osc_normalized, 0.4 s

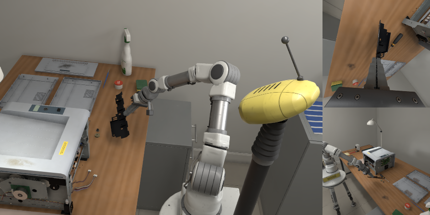R 358 -463 150, 54 -18 -82, 79 44 43, 1. Camera 206 837 1180, 0 -80 -60, -99 -6 8

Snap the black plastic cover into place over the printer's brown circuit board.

[-0.012, 0.006, 0.001, -0.182, 0.072, 0.284, 1.00]
